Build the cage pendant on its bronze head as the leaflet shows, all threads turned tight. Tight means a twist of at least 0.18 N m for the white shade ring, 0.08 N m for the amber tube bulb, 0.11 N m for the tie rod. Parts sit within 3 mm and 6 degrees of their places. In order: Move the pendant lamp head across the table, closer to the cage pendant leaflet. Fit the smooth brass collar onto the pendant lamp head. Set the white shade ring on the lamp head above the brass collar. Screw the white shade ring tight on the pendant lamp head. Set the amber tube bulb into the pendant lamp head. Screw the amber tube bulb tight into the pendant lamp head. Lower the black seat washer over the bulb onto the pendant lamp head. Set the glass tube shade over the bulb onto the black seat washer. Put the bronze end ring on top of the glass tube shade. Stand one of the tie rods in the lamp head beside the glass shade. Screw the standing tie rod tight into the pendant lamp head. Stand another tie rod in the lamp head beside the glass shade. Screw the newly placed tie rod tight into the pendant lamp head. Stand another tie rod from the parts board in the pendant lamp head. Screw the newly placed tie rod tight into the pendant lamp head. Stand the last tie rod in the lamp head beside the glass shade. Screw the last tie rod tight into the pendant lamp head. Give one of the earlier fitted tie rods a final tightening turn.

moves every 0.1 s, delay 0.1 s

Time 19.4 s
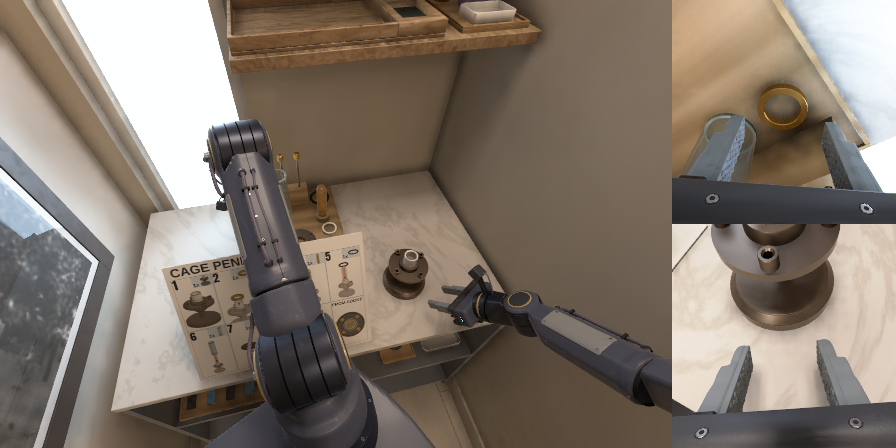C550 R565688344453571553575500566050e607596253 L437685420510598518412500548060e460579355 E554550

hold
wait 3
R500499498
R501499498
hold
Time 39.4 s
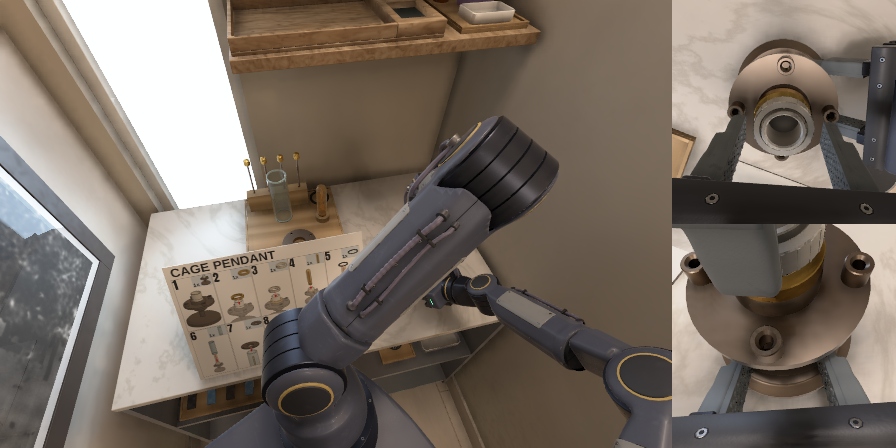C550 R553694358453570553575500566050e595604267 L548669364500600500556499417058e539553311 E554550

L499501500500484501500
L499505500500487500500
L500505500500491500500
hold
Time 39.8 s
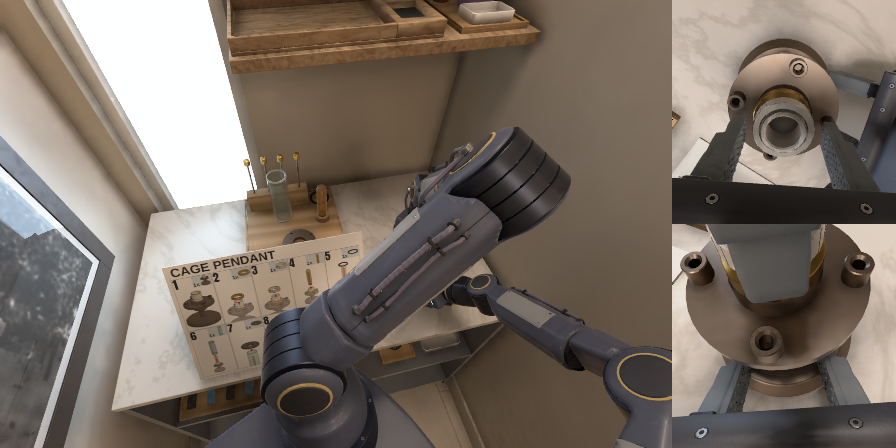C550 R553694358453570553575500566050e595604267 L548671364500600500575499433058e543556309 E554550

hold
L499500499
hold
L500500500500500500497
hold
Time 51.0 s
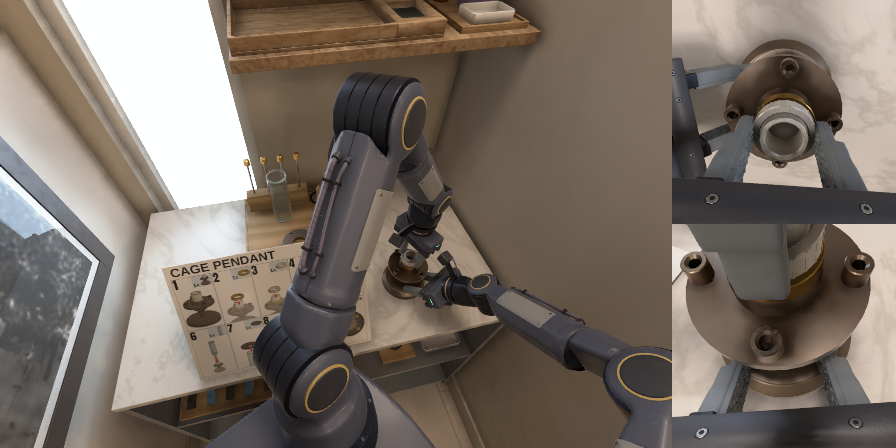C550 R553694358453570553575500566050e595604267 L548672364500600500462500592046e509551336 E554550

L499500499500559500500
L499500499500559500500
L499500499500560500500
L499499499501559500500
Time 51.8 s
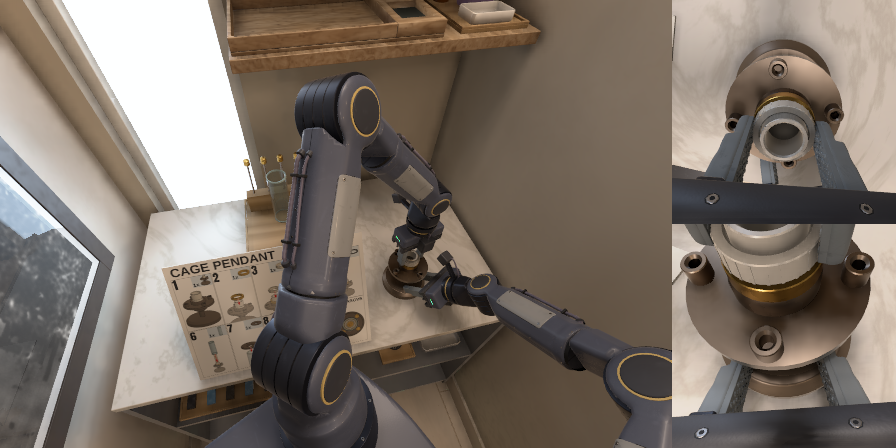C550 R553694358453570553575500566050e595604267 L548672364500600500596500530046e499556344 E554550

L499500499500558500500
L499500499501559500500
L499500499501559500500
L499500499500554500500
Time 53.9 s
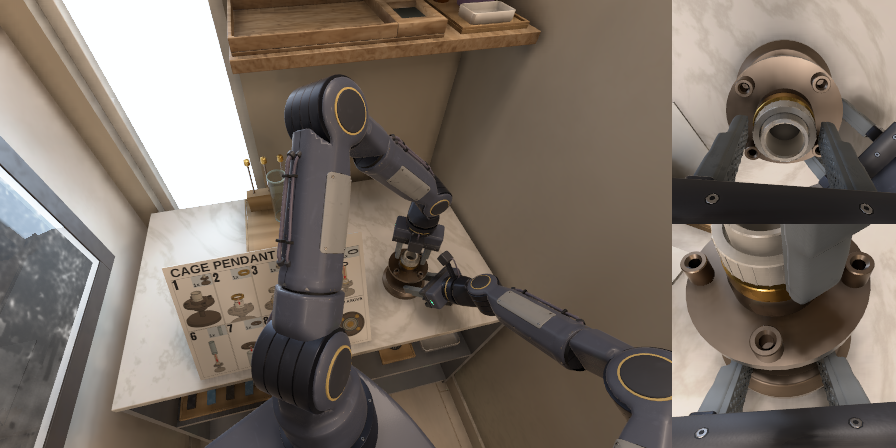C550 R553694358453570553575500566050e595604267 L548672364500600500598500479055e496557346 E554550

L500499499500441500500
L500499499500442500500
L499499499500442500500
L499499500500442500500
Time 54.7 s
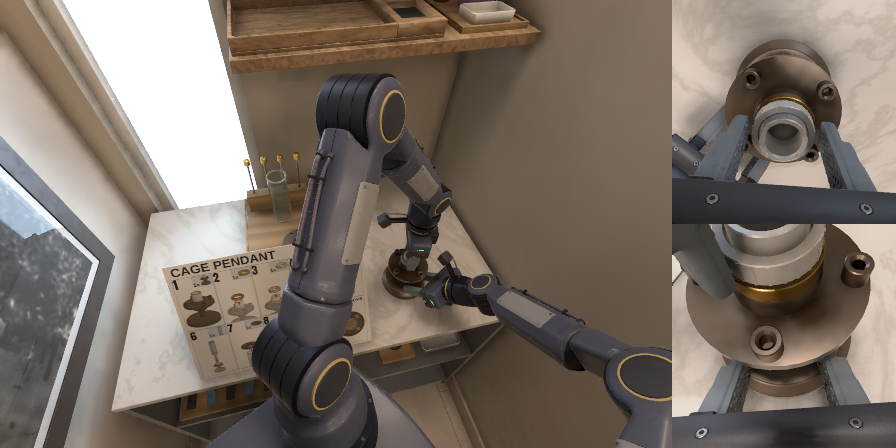C550 R553694358453570554575500566050e595604267 L548673364500600500489500599055e509551336 E554550

L500499499500441500500
L500500499499442500500
L500500499499442500500
L500499499500441500500
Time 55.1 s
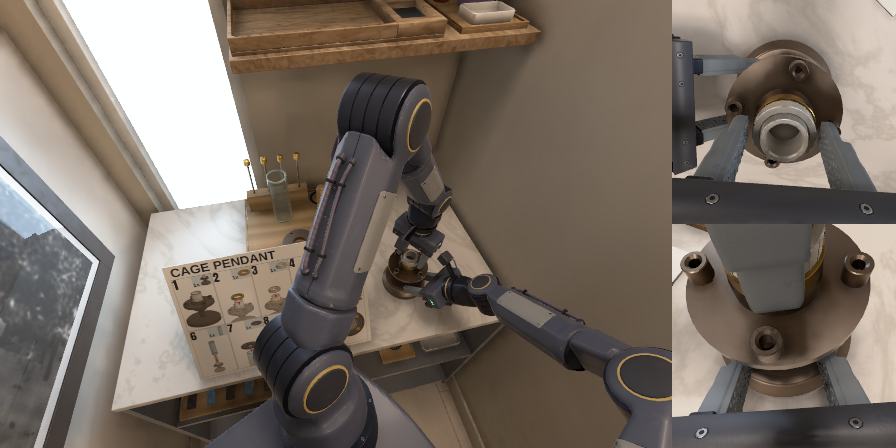C550 R553694358453570554575500566050e595604267 L548673364500600500416501554055e516550331 E554550

L500499499500442500500
L499500500500442500500
L499500500500441500500
L500499499500441500500
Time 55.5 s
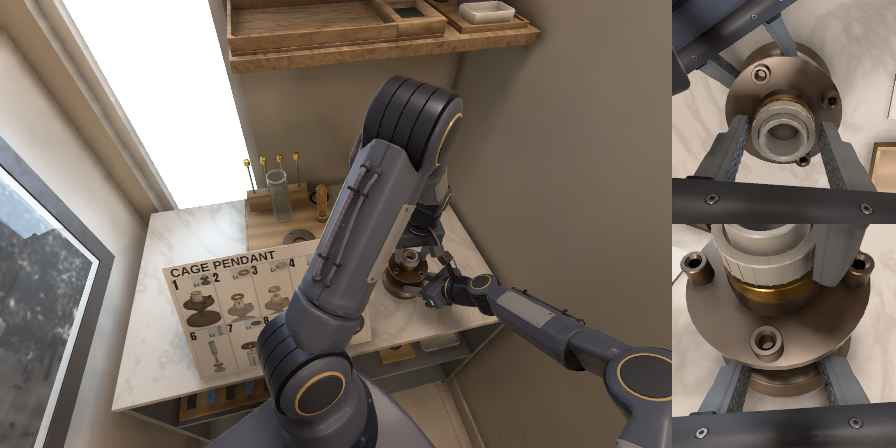C550 R553694358453570554575500566050e595604267 L548673364500600500405500469055e523550326 E554550

L500499499500441500500
L500499499500442500500
L500500499500441500500
L499500499500442500500
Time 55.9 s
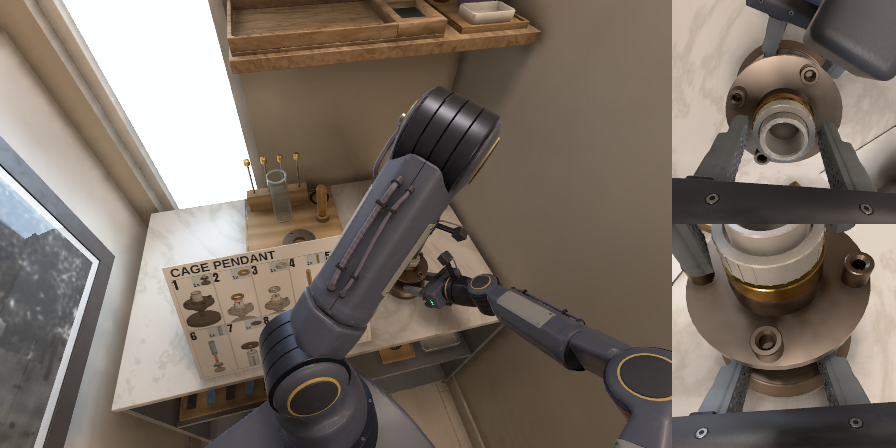C550 R553694358453570554575500566050e595604267 L548672364500600500465500406055e532551319 E554550

L499500500500441500500
L500500500500442500500
L500499500500442500500
L500499499500455500497
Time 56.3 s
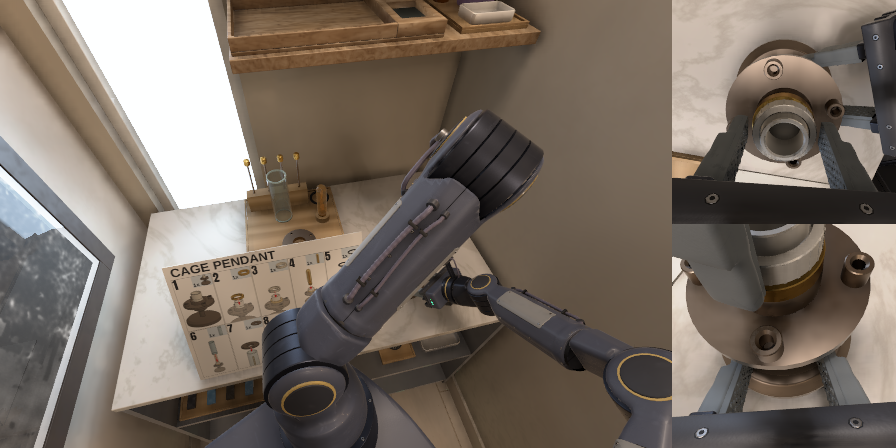C550 R553694358453570554575500566050e595604267 L548673364500600500541500409055e538554314 E554550

L500500499500479500500
hold
R500507498499500499500 L499499500500500500497
L499499499
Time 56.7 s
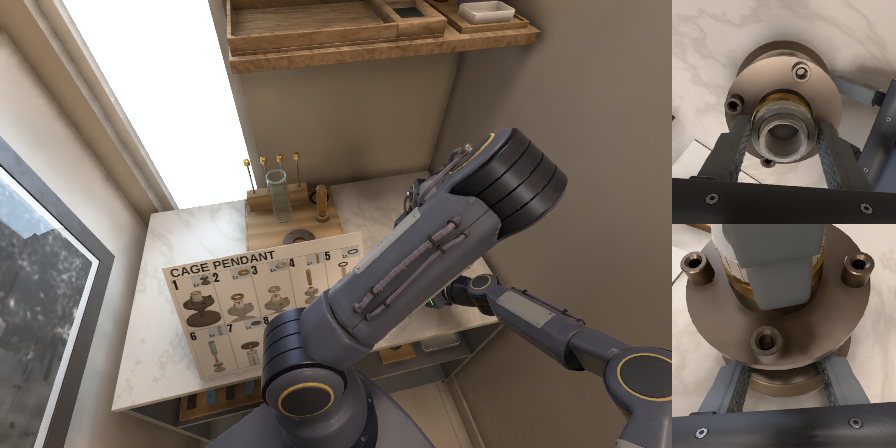C550 R553694358453570554575500566050e595604267 L548673364500600500575500433052e543556310 E554550

L499500499500501500497
hold
L500500500500500500497
hold
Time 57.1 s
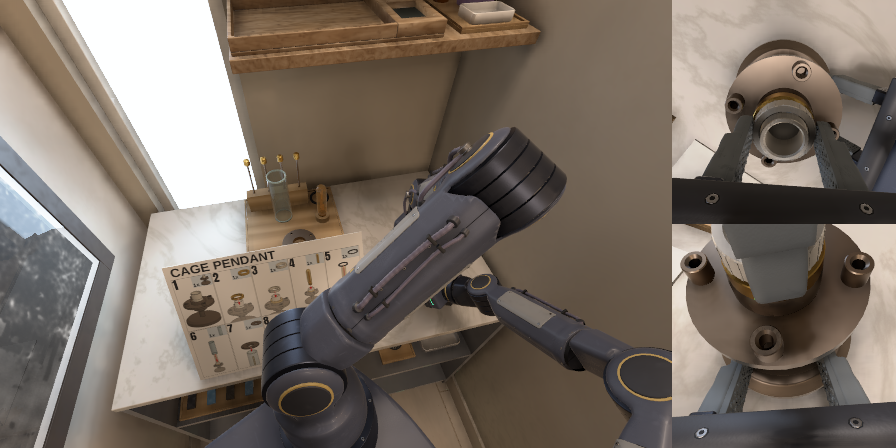C550 R553694358453570554575500566050e595605267 L548672364500600500574500433047e542556311 E554550

hold
L500500499500513500500
L500500499500537500500
L499500499500552500500
L499500499500557500500
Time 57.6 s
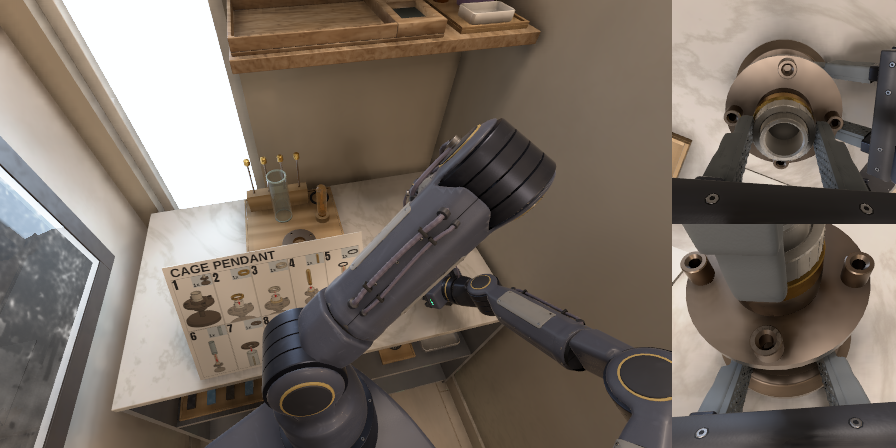C550 R553694358453570554575500566050e595605267 L548673364500600500546500411047e540555313 E554550

L500500499500559500500
L500500499500558500500
L500500499500558499497
L500500499500557499500
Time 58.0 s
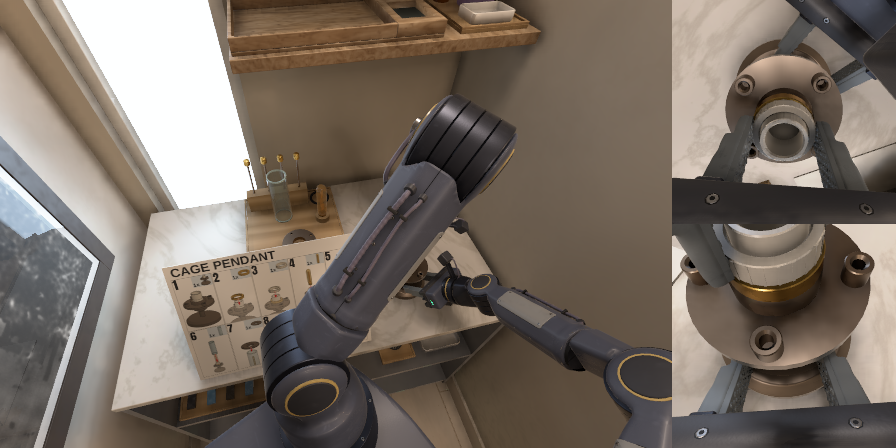C550 R553694358453570554575500566050e595605267 L548673364500600500461500408047e532551319 E554550

L500500499500558500500
L500500499500558500500
L500500499500558500500
L499500499500557500500
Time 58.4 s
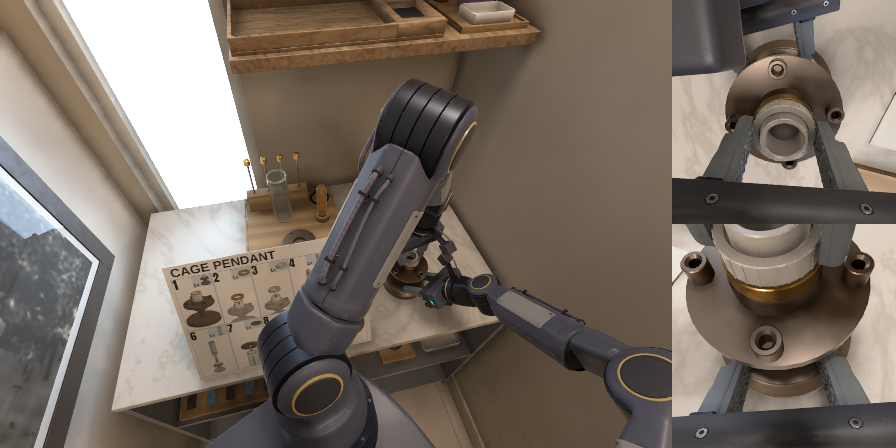C550 R553694358453570554575500566050e595604267 L548673364500600500402500482047e522550327 E554550

L499500499500558500500
L499500499500557500500
L499500499500556500500
L499500499500558500500
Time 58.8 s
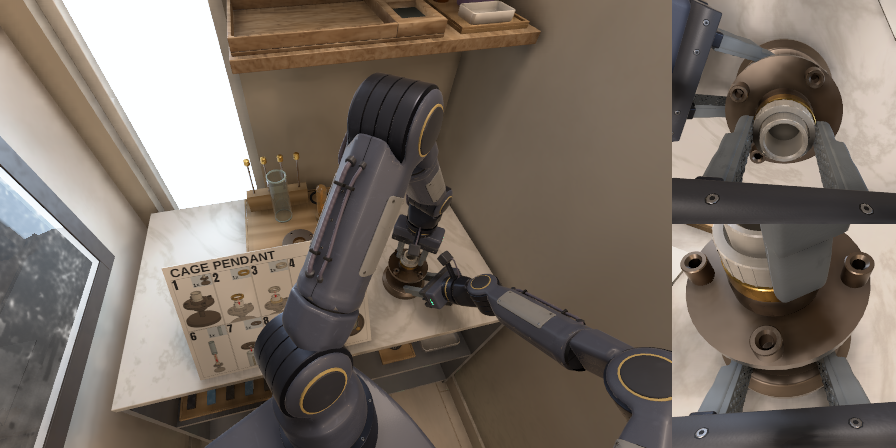C550 R553694358453570554575500566050e595604267 L548673364500600500417500555047e516550331 E554550

L499500499500558500500
L499500499500557500500
L499499499500559501500
L499500499500558501500
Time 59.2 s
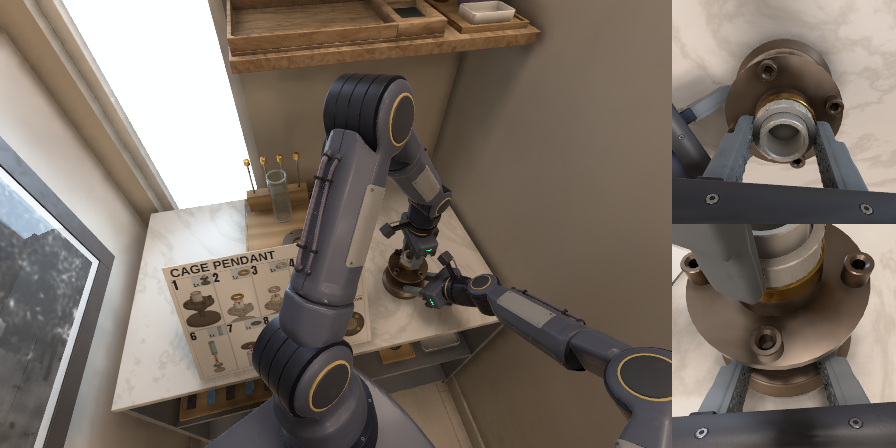C550 R553694358453570554575500566050e595604267 L548673364500600500489500599047e509552336 E554550

L499499499500557500500
L499499499500559500500
L499499499500559500500
L499499499500558500500
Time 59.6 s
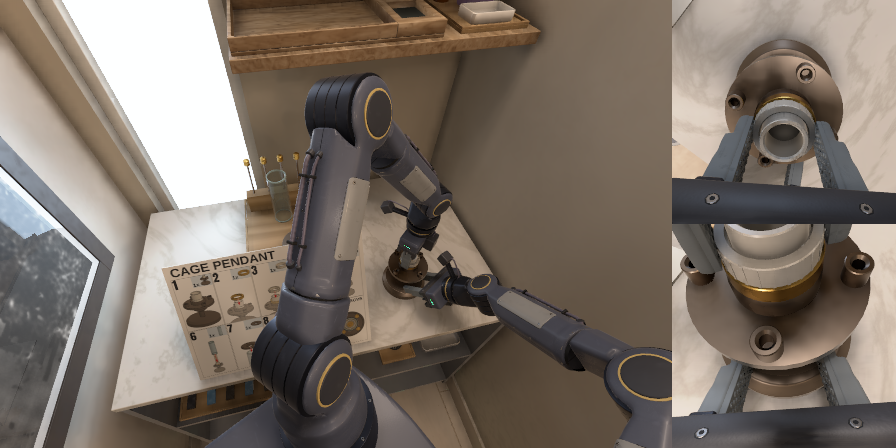C550 R553694358453570554575500566050e595604267 L548673363500600500577500564047e502555342 E554550

L499499500500554500500
L499499500500547500500
L499499500501539500500
L499499500501533500500
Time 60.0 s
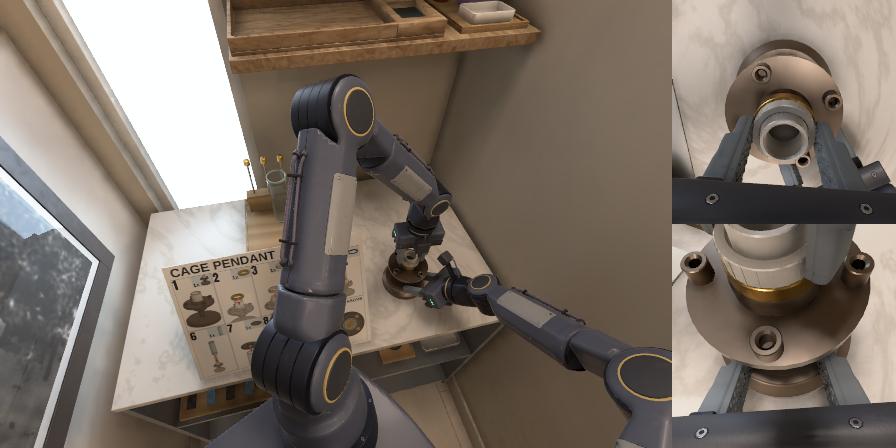C550 R553694358453570554575500566050e595604267 L548673364500600500600500497047e497557346 E554550

L500499499500530500500
L499499498500530500500
L499500498500530500500
L499500499500530500500
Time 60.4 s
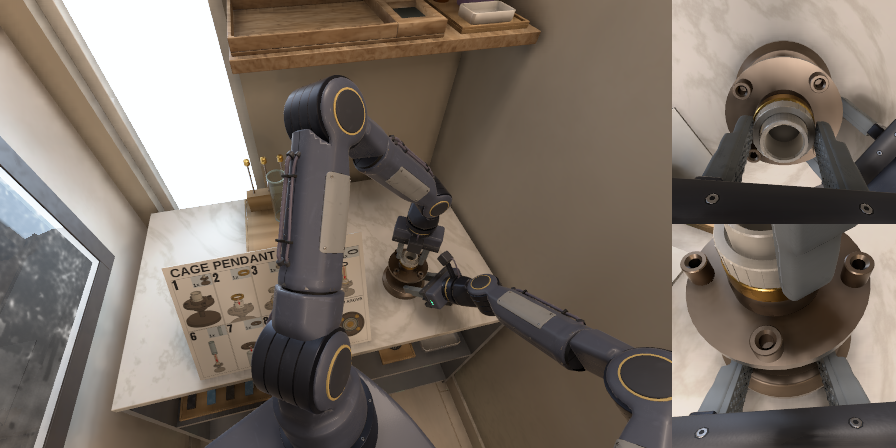C550 R553694358453570554575500566050e595604267 L548673364500600501591500459047e495558347 E554550

L499500499500529501500
L499500499500529501500
L499500499500530501500
L499500499500529500500
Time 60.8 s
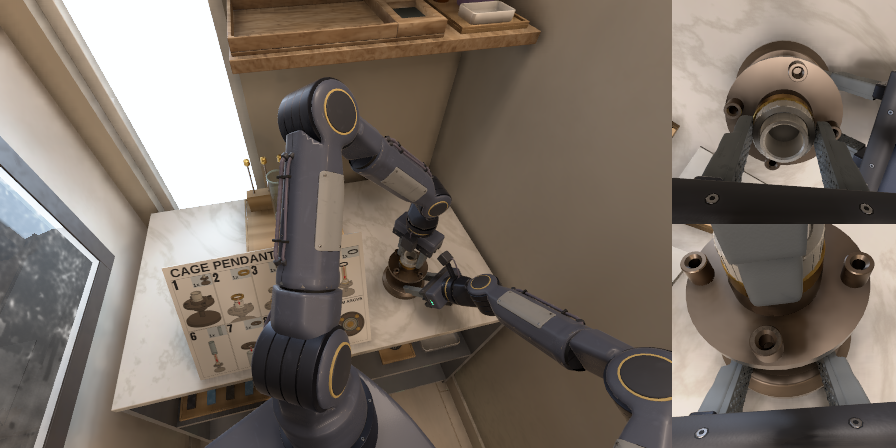C550 R553694358453570554575500566050e595604267 L548673364500600500565500424048e493560349 E554550

L499500499500523500500
L499500499500511500500
L500500499500503500500
hold
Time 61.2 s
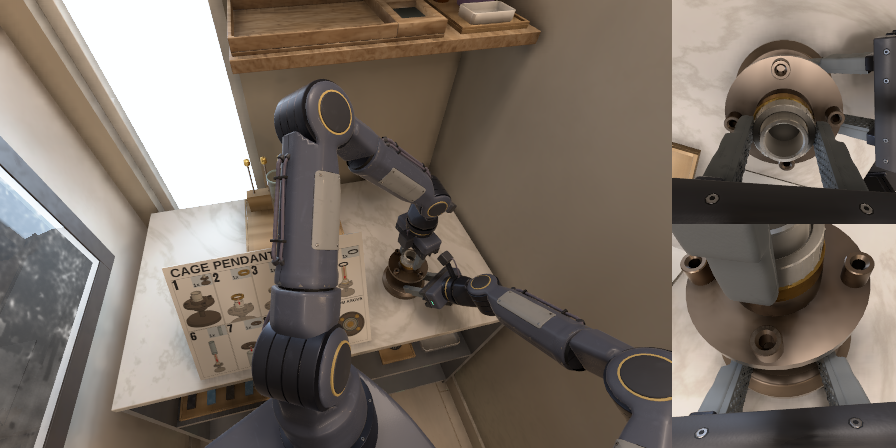C550 R553694358453570554575500566050e595604267 L548673364500600500544500410047e491561350 E554550

hold
L500500500500501500512
hold
hold
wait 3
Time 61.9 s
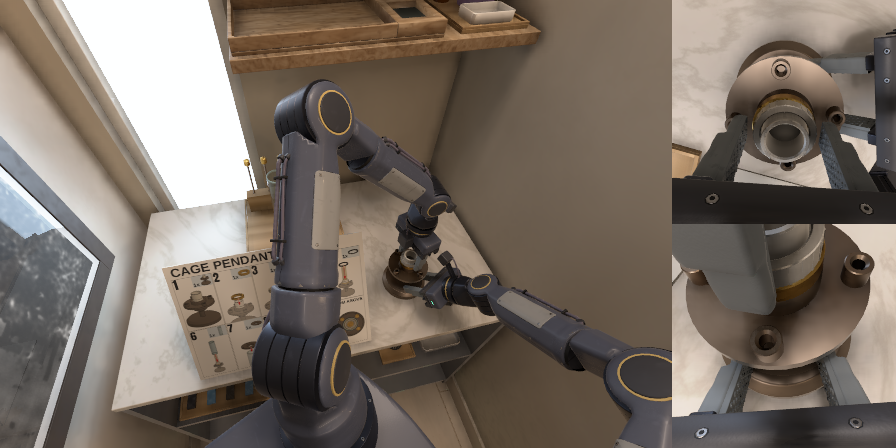C550 R553694358453570554575500566050e596605267 L548673364501600500543500410058e491562350 E554550

L500493498
L500483498
L493476505500491500500
L481473517500476501500
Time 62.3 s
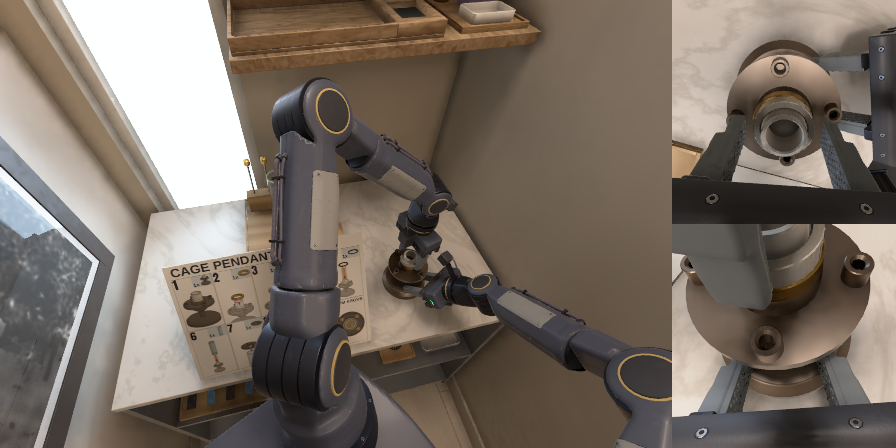C550 R553694358453570554575500566050e595605267 L548669364501600500544500410058e489558347 E554550

L471477528500463500488
L465484535500455500500
L461488538499450500500
L460490538500449500500
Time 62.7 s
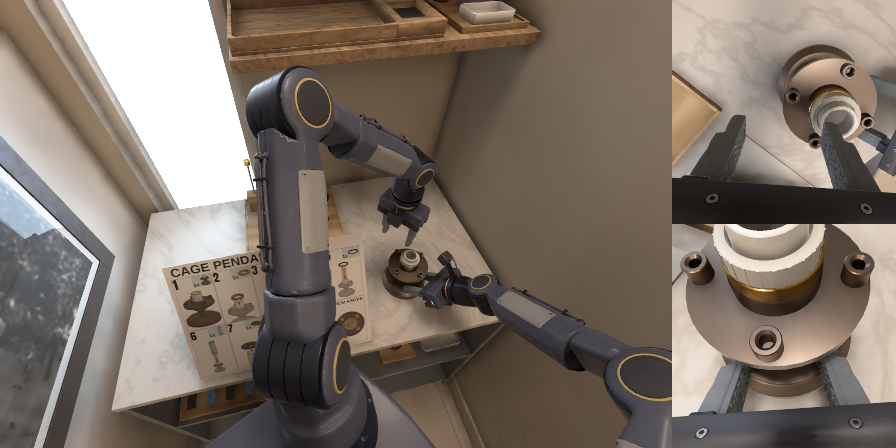C550 R553694358453570554575500566050e596605267 L537660375500600500582500442058e483554344 E554550

L459491539500448500500
L460491538500449500500
L461491538500449501500
L461491538500449501500
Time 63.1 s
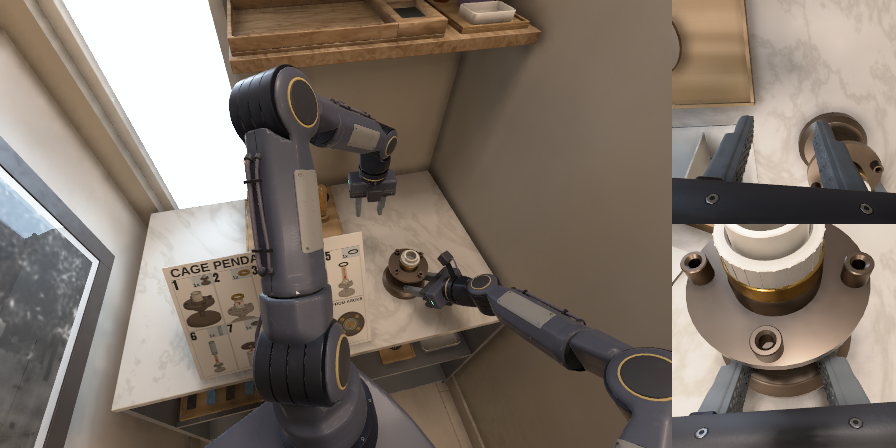C550 R553694358453570554575500566050e596604267 L520657393501600500599499517046e479553342 E554550

L460491538500449500500
L459491538501448500500
L461494538501449501500
L462498537500450501500
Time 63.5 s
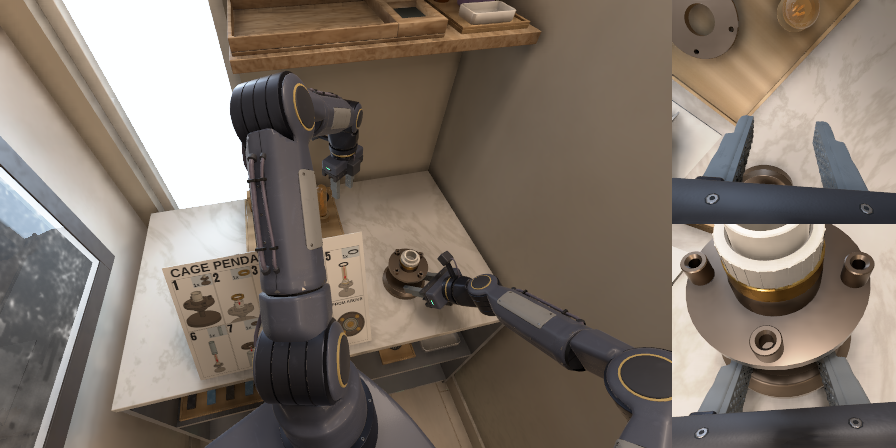C550 R553694358453570554575500566050e596604267 L503653410501600500558500581046e478556345 E554550

L468505530500459500500
L479514519500474500500
L490514508501487500500
L498506502501496500500
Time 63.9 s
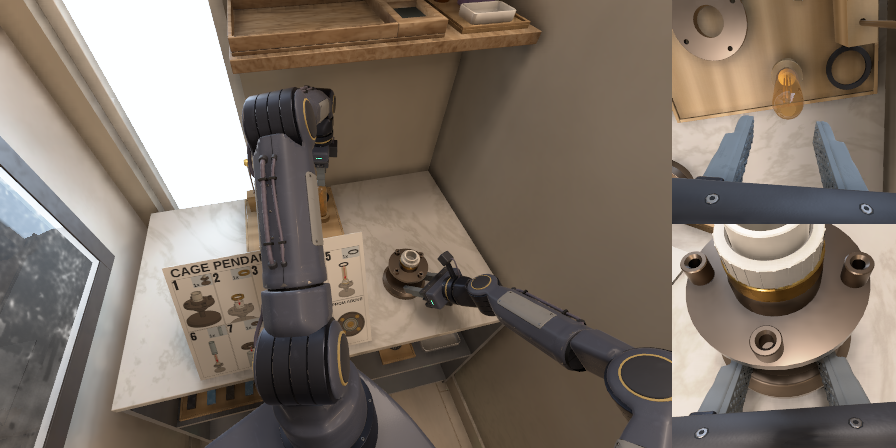C550 R553694358453570554575500566050e596604266 L489657424500600499500501600046e479566353 E554550

hold
L500499499
hold
L500504499
L501511498
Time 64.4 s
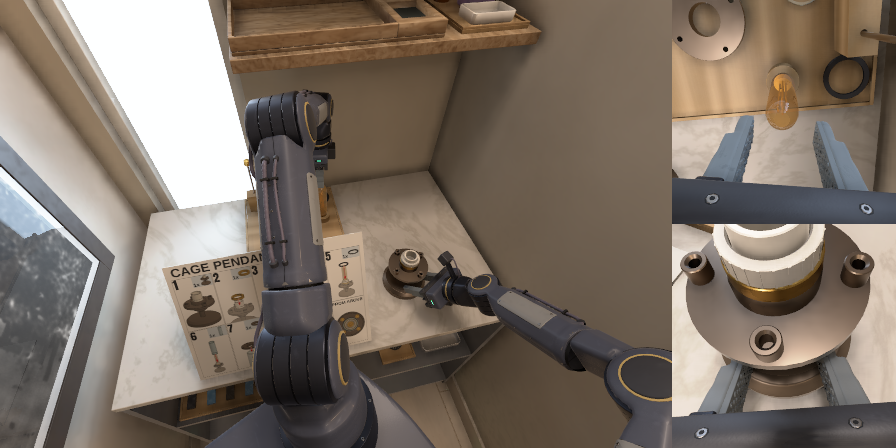C550 R553694358453570554575500566050e596605267 L489657424500600500499500600046e479567353 E554550

L501519498
L500525498
L500529499
L500528499
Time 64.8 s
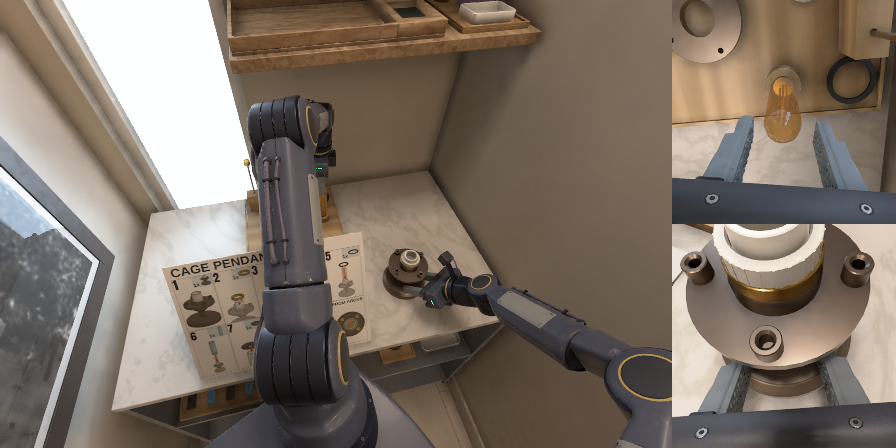C550 R553694358453570554575500566050e596604267 L489665424500600500499500600046e479570355 E554550

L500524499
L499518499
L499510499
hold
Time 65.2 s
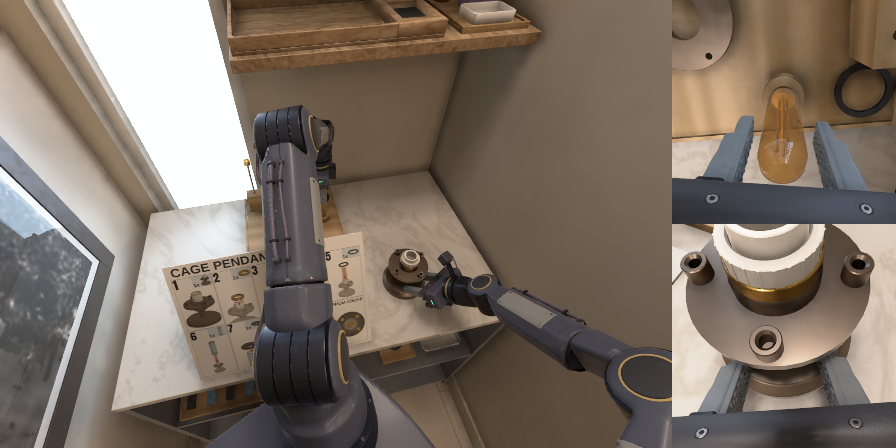C550 R553694358453570554575500566050e596604267 L489677424500600500499500600046e479576358 E554550

hold
hold
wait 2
L501499500
hold
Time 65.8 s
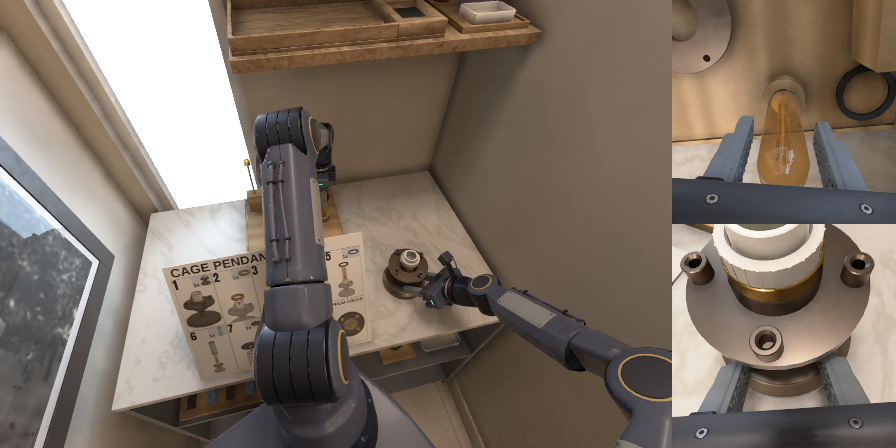C550 R553694358453570554575500566050e596604267 L489677424500600500499500600046e479576359 E554550

hold
hold
L500499498500499501500
L500499498500499501497
L500499498
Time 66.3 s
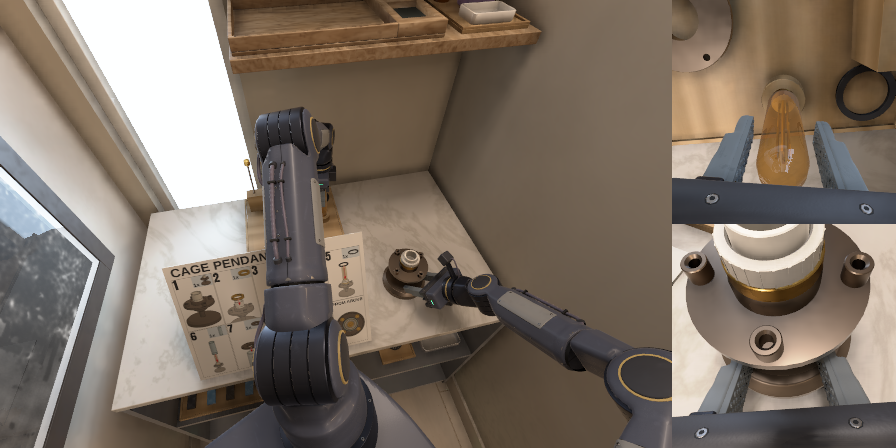C550 R553694358453570554575500566050e596604267 L490677424500600500498500600046e480576359 E554550

hold
hold
L500499499500500500497
hold
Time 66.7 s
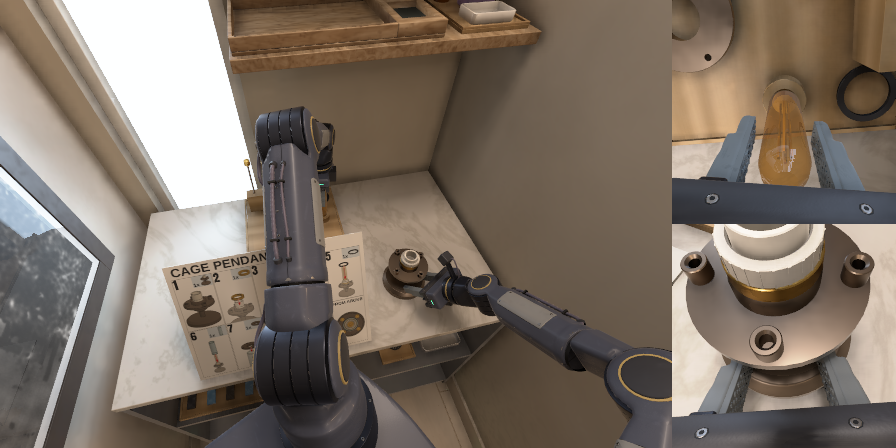C550 R553694358453570554575500566050e596604267 L489677424499600500498500600040e480575358 E554550

L500499499500500500497
hold
L500499499500500500497
hold
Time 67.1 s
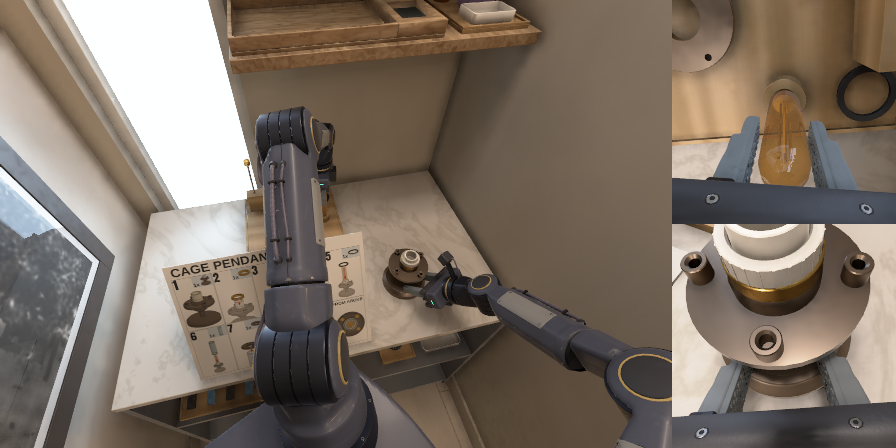C550 R553694358453570554575500566050e596604267 L489677424499600500498500600034e480575359 E554550

L500499499500500500497
hold
L500499499501500500497
hold
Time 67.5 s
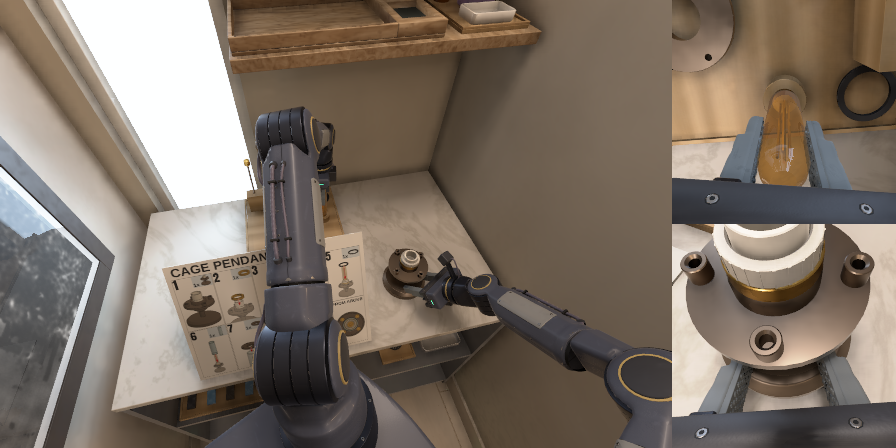C550 R553694358453570554575500566050e596604267 L489677424499600500498500600030e480576359 E554550

L499499500500500500497
hold
L500497499
L500488499
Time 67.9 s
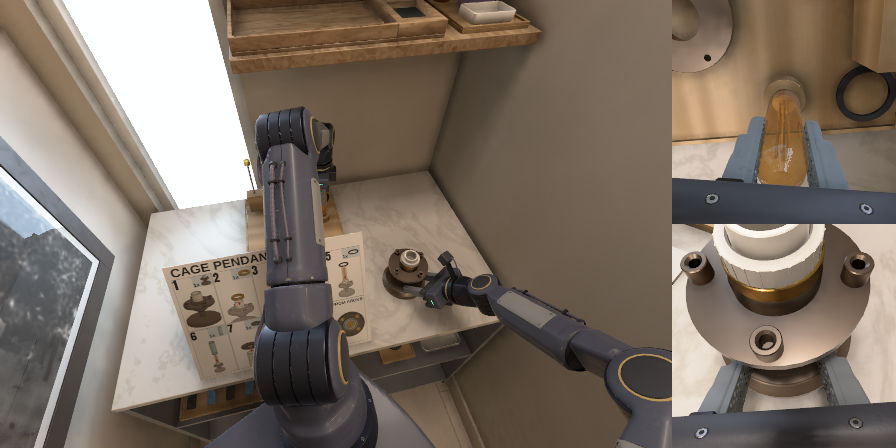C550 R553694358453570554575500566050e596604267 L489677424499600500498500600029e480576359 E554550

L502477497500498500500
L508469491500490500500
L517465483501479500500
L528468472500466500500
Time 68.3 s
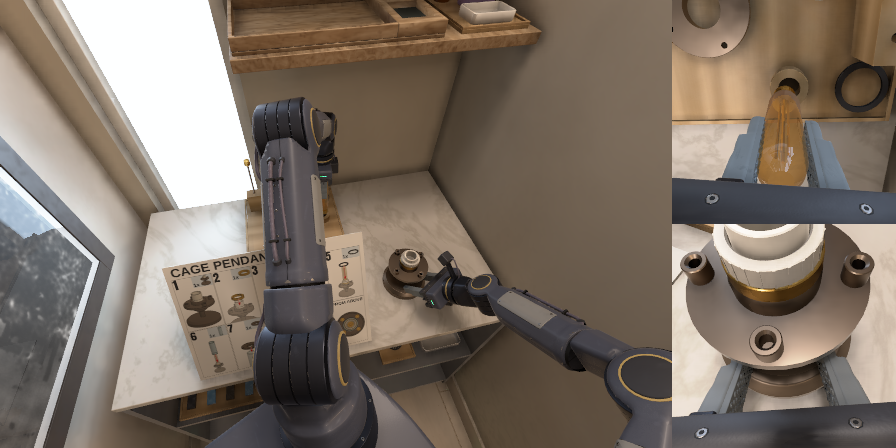C550 R553694358453570554575500566050e596605267 L493665420500600501482499598029e482566353 E554550

L536475464500455500500
L540480460500450500500
L541481459500448500500
L541481459500447499500
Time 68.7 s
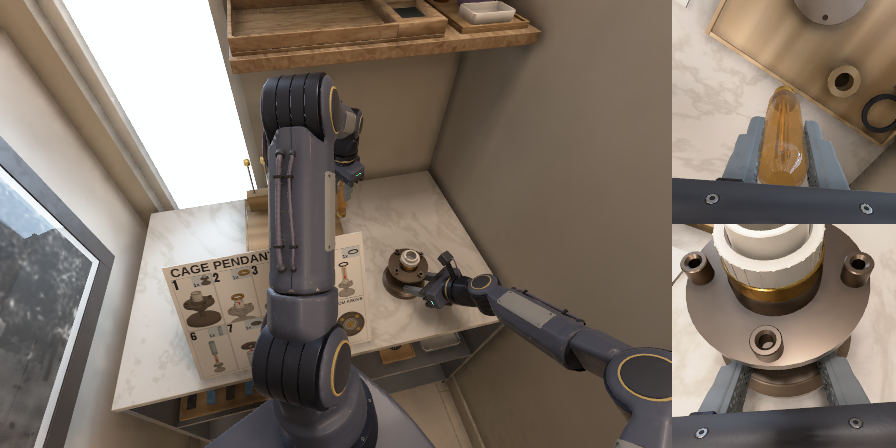C550 R553694358452570554575500566050e596605267 L509655404499600501422499562029e490552342 E554550

L542481458500447499500
L542482458499447500500
L540482460499448500500
L541482459500447500500
